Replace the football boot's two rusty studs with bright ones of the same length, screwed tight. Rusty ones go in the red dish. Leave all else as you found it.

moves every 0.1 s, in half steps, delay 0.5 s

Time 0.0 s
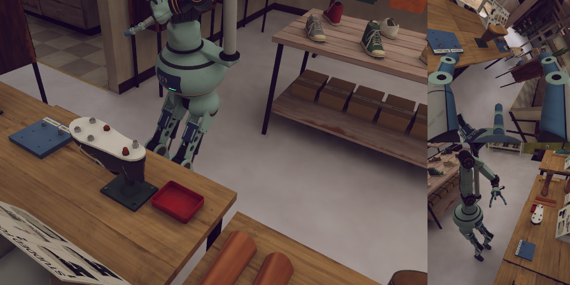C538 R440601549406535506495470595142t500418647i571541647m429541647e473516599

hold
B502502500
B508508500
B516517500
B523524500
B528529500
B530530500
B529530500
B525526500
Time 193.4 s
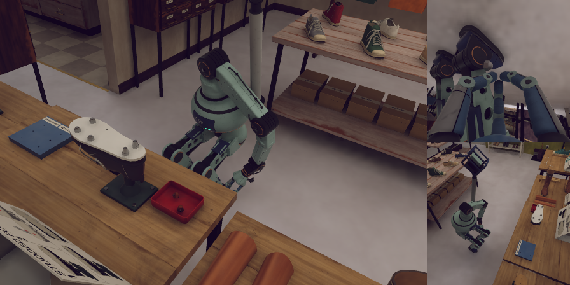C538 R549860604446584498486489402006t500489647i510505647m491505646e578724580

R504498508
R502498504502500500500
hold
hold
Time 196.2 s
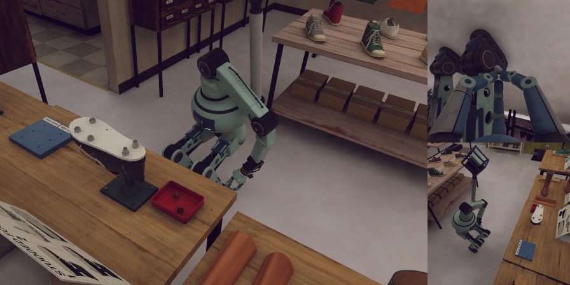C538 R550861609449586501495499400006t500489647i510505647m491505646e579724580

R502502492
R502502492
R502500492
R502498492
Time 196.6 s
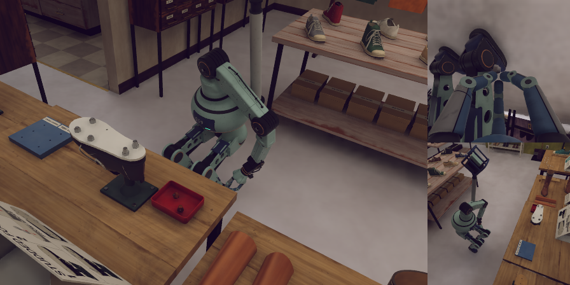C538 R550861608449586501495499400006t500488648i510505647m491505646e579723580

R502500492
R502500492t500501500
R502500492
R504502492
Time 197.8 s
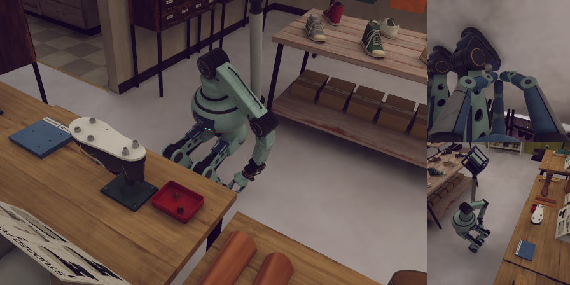C538 R552861603450586501495498400006t500489647i510505647m491505646e577723578

R495484514
R496490510
hold
hold
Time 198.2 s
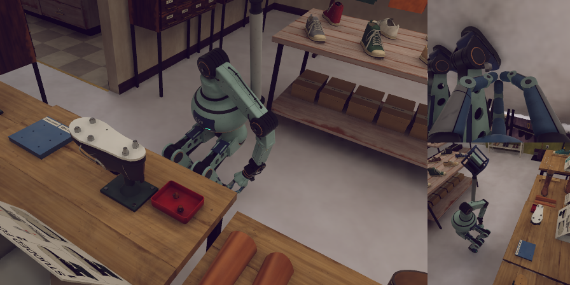C538 R551860603450586501495498400006t500489647i510505647m491505646e577723578

hold
hold
hold
hold
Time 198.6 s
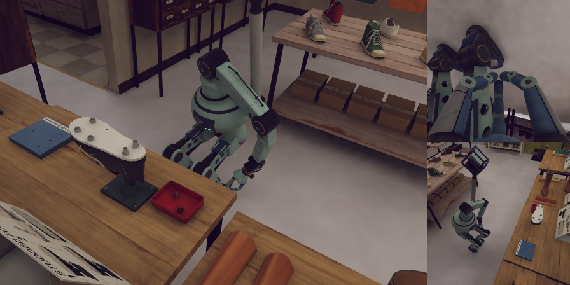C538 R551858605450586501495498400006t500489647i510505647m491505646e579720578

hold
hold
hold
hold
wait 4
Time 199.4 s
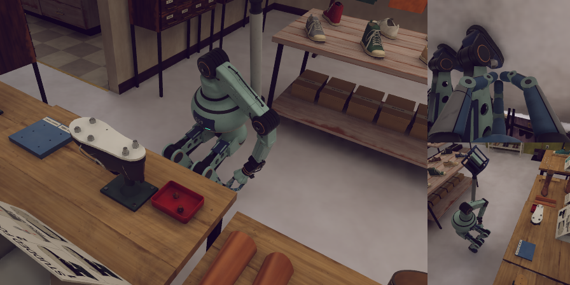C538 R551858605450586501495498400006t500489647i510505647m491505646e579720578

hold
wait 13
R500500502
R498502506
R496504512
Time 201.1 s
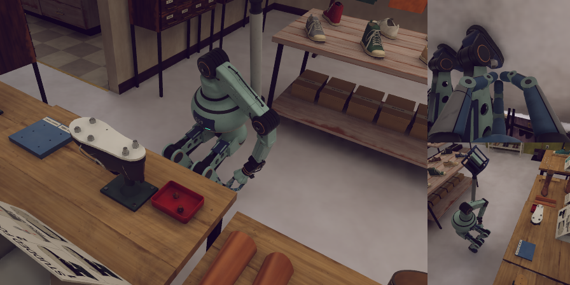C538 R551858605450586501495498400006t500489647i510505647m491505646e579720578

R495504514500502502500
R496506512
R496510510
R498512506
R500510502
R500506500
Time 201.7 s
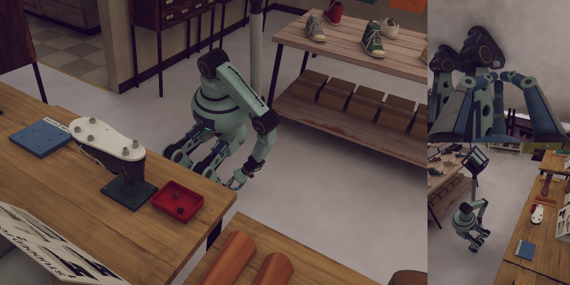C538 R550858607449586501495498400006t500489647i510505647m491505646e579721578

R500504500
hold
R500502500
R500502498
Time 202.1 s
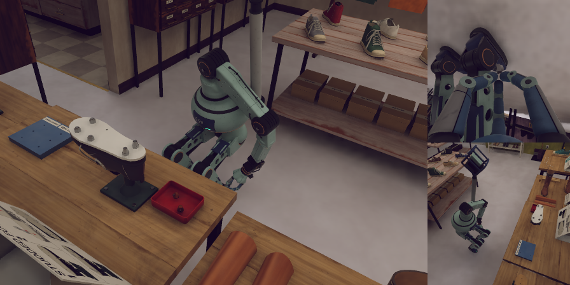C538 R550860608449586501495498400006t500489647i510505647m491505646e579723580

R500500494
R502498492
R504498492
R504500492
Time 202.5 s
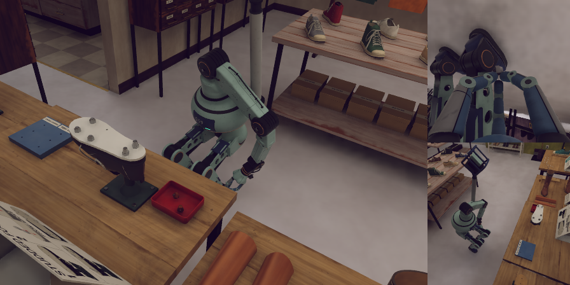C538 R550861608449586501494498400006t500489647i510505647m491505646e579724580

R504500492
R504500492
R504500490
R504502490
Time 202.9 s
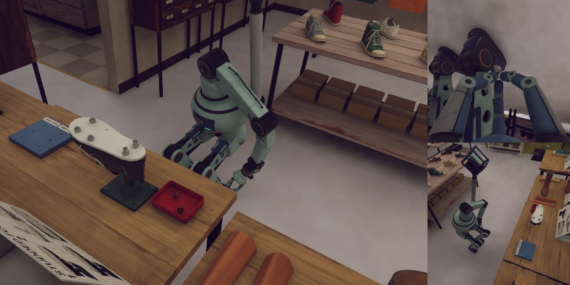C538 R550861607449586501494498400006t500489647i510505647m491505646e578724580

R504502492
R502500492
R502500492
R504502492
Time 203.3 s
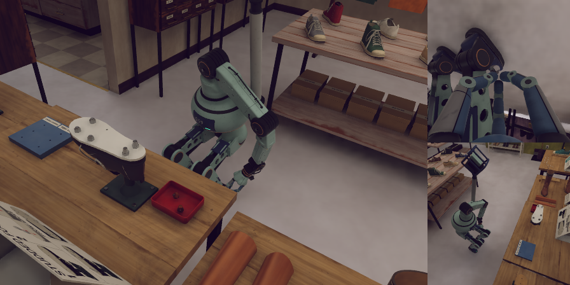C538 R551861605449586501494498400006t500489647i510505647m491505646e578723579

R504502492
R504500492
R504500492
R502500492
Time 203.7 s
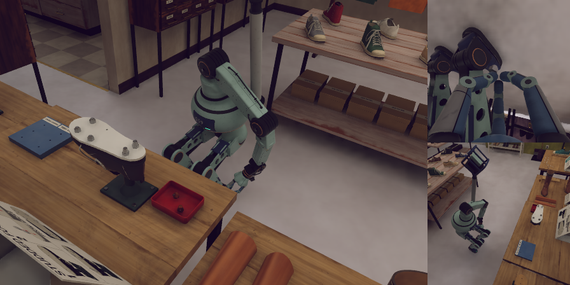C538 R551861603449586501494498400006t500489647i510505647m491505646e577723578

R502498494
R500492498
R498486504
R496484510
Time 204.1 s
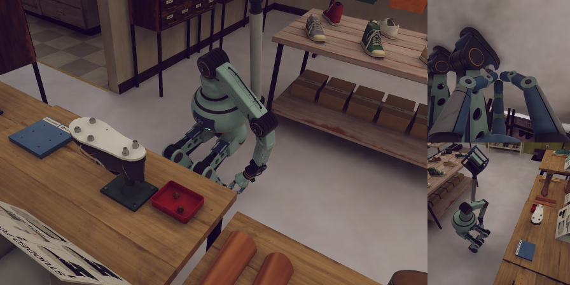C538 R552861602449586501495498400006t500489647i510505647m491505646e577723578

R495484514
R498490508
hold
hold
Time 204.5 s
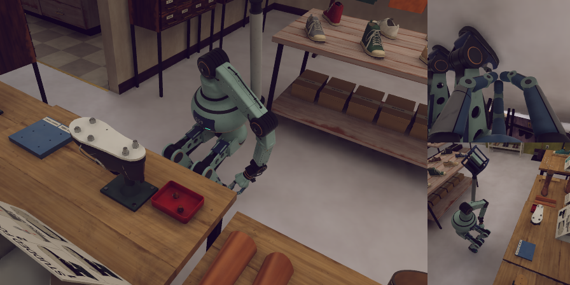C538 R553860601449586501495498400006t500489647i510505647m491505646e577722577

hold
hold
R498500500
R494500500498498500500
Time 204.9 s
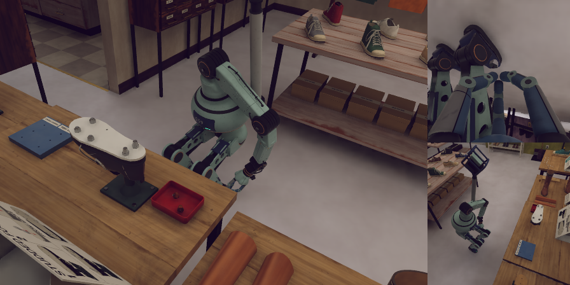C538 R552858603449586501495498400006t500489647i510505647m491505646e579720577

R490500500496498500500
R488500502494498502500
R488500502494498502500
R488500502494498502500
R488500500494498502500
R490502500494498500500
R492506502496498500500
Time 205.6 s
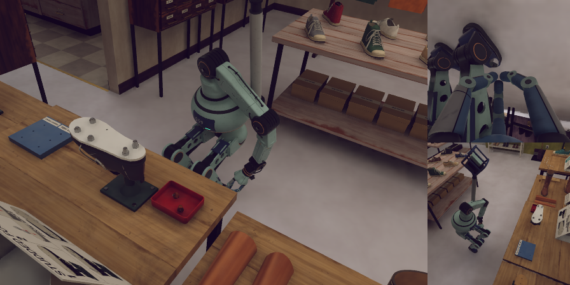C538 R551858603449586500495497400006t500489647i510505647m491505646e578720577

R494510502496498502500
R494510500496498502500
R494510500
R496510500
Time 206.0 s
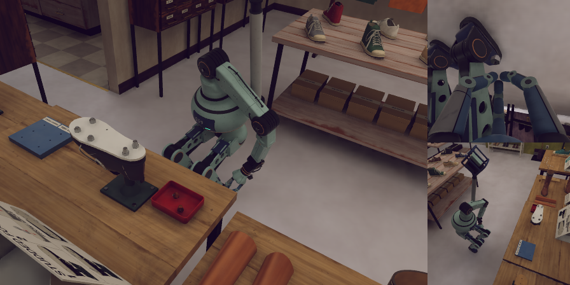C538 R548858603448585495497492400006t500489647i510505647m491505646e579721578

R500510500
R500512500
R500512500
R500510500
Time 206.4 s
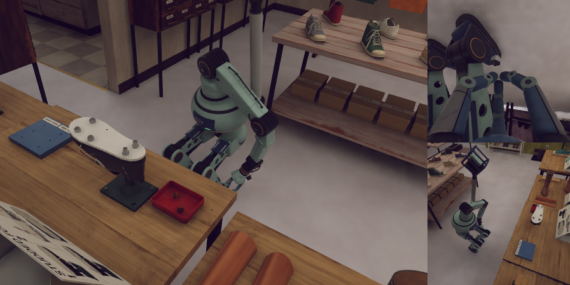C538 R547859603447584492498489401006t500489647i510505647m491505646e578723579

R502506502
R504502504
R508500508
R508500508
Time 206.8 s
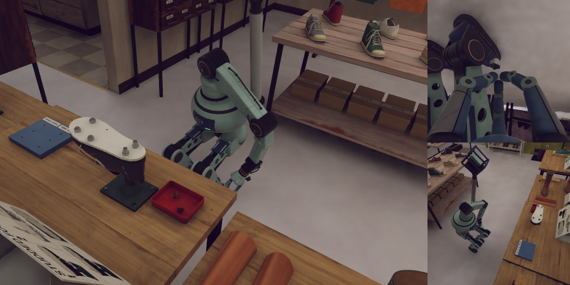C538 R546862603447584492498489401006t500489647i510505647m491505646e577726580

R508500508
R508500508
R510502506498500496500
R510502506498502494500
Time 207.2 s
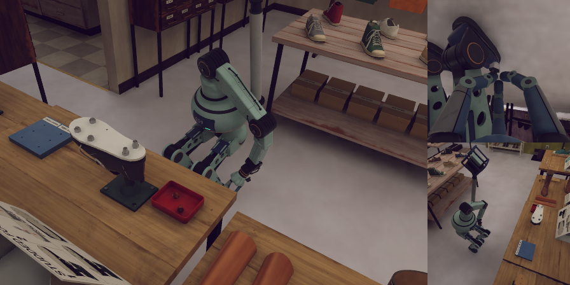C538 R546863603447584492498489401006t500489647i510505647m491505646e577727581

R508500506498504492500
R508500506498506492500t500499500
R510500506498506492500
R510500504498504492500
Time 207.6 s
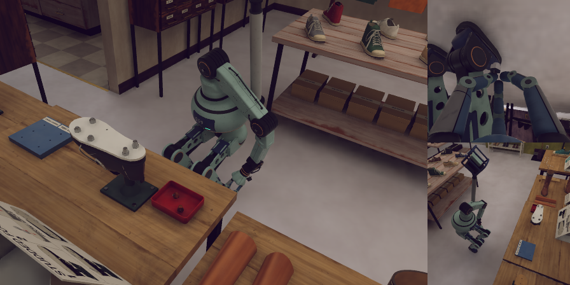C538 R548863605447584492498489401006t500489647i510505647m491505646e579727583

R510500504498504490500
R510500504498506490500
R510500504498506492500
R510500504498504492500
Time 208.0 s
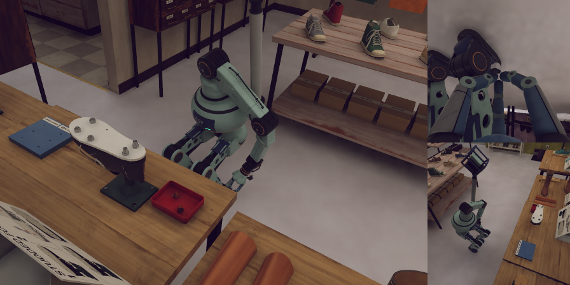C538 R550863606451587491495488401006t500489647i510505647m491505646e580726584

R510500502498504490500
R510500502498506490500
R510500504498506492500
R508502502500504494500
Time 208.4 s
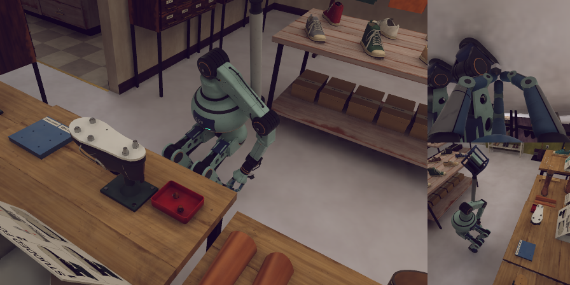C538 R553863607457590492491487401006t500489647i510505647m491505646e580724583

hold
R500500500
hold
hold
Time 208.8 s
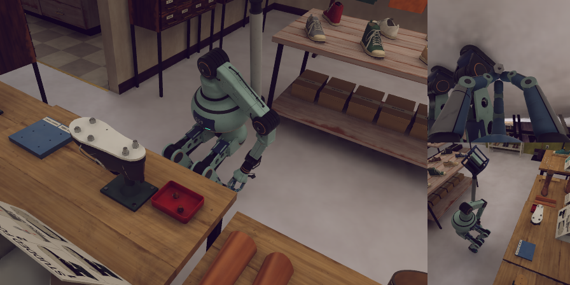C538 R555863608463592492486486402006t500489647i510505647m491505646e580723582

hold
hold
hold
hold
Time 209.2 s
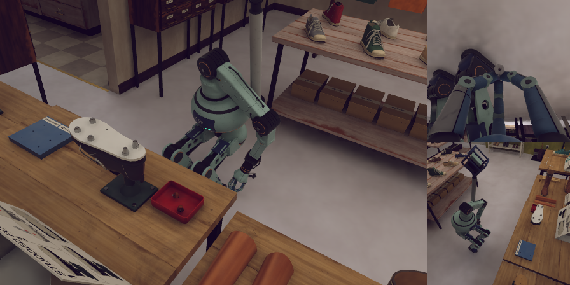C538 R556864608465593493484486402006t500489647i510505647m491505646e580723582

hold
hold
hold
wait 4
R502500500
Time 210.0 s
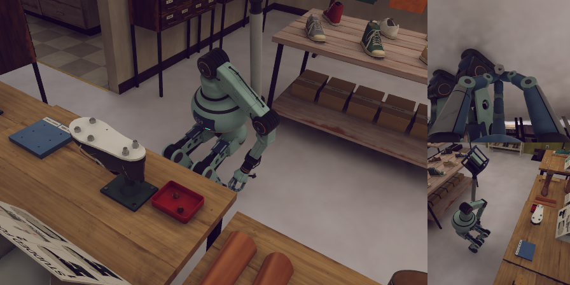C538 R556863609465593493484486402006t500489647i510505647m491505646e580723582

R506500498500498500500
R508500498500496500500
R508500498
R508500498502498500500
R510500496502496500500
R510500496
R508500498500498500500
R506500498502498500500
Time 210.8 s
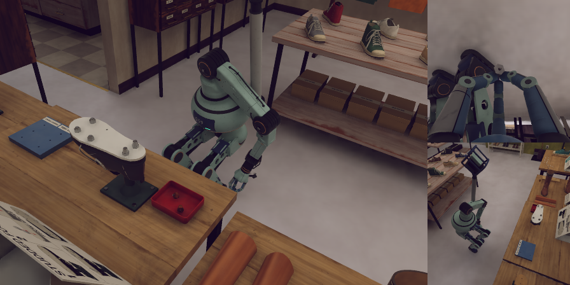C538 R557863608465593492485486402006t500489647i510505647m491505646e581723582

R506500498502498500500
hold
R502500500500498500500
R498498500
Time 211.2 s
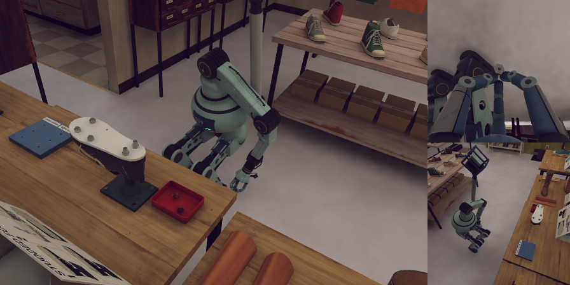C538 R559863608465593492487487402006t500489647i510505647m491505646e582722583

R496496500502496500500
R496492500502492502500
R496488500504490502500
R498484500506486502500
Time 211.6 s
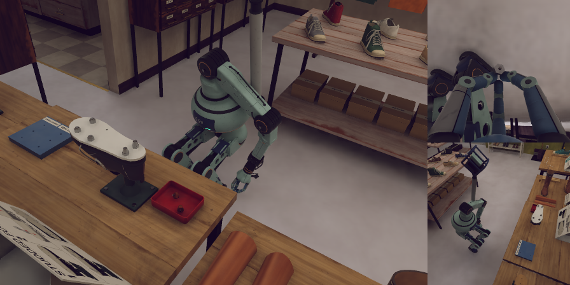C538 R560863607465593493489488401006t500489647i510505647m491505646e582722583

R498480500508482500500
R500482502510478500500
R502486500512476498500
R504488502516472497500
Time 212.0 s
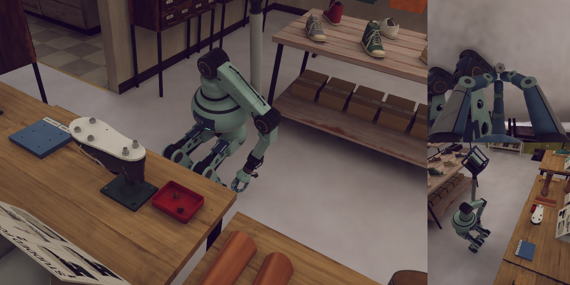C538 R560863607465593492492489401006t500489647i510505647m491505646e582721583

R506492504518470495500
R506496502516472495500
R506496502516474493500
R504498502514478495500
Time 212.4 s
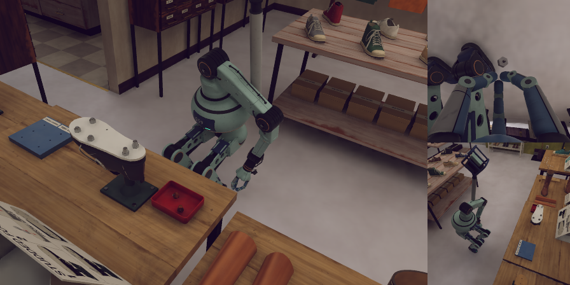C538 R559859608466594493505495400006t500489647i510505647m491505646e583718581

R504500502512480494500
R504500502508484494500
R502498500506488496500
R502500500504492498500
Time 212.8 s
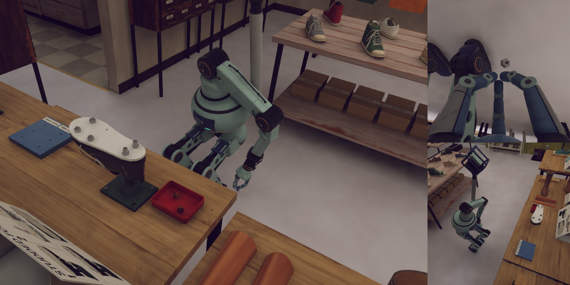C538 R561857608470595498526506404006t500489647i510505647m491505646e582715578

R500500500504494498500
R500500502
hold
hold
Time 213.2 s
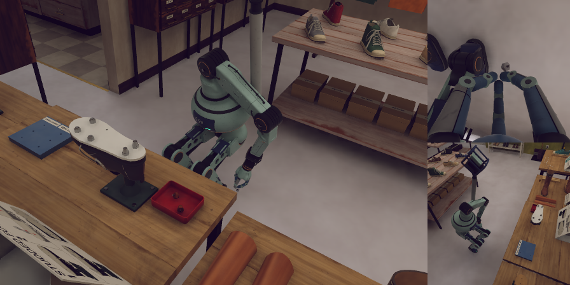C538 R562857609475597502542513410006t500489647i510505647m491505646e580714575

hold
hold
hold
hold
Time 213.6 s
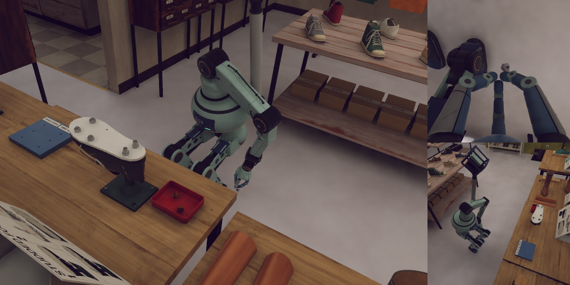C538 R562856609476597503545514412006t500489647i510505647m491505646e579714574

hold
hold
hold
hold
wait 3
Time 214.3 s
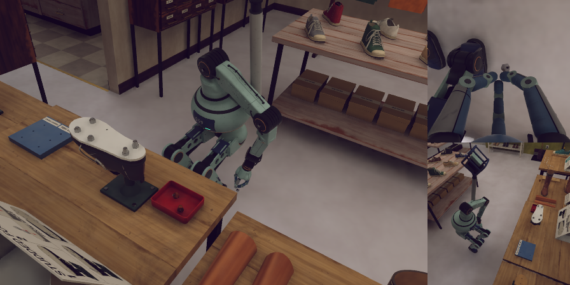C538 R562857609476597504545514412006t500489647i510505647m491505646e579714574

hold
hold
hold
hold
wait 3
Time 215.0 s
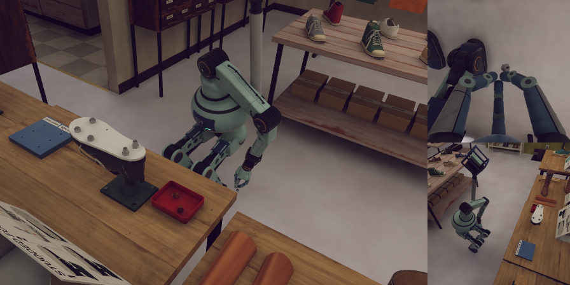C538 R562857609476597504545514412006t500489647i510505647m491505646e579714574

R500504500
R502506500
R502510500
R502512500
R502512500
R502512500
R500508500
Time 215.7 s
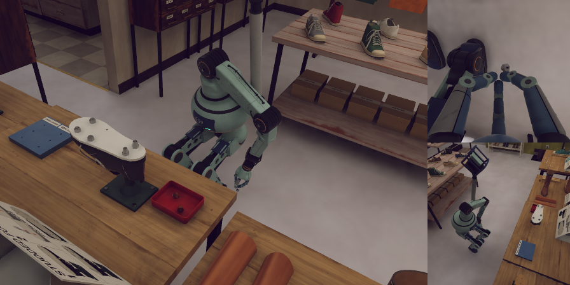C538 R562857609476597504545514412006t500489647i510505647m491505646e579715574

R500504500
hold
R500502500
R498500500
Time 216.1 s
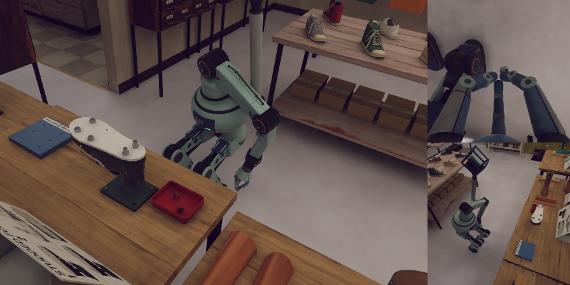C538 R562859609476597504545514412006t500489647i510505647m491505646e579717575

R494500500
R492500500
R490500500
R490500500
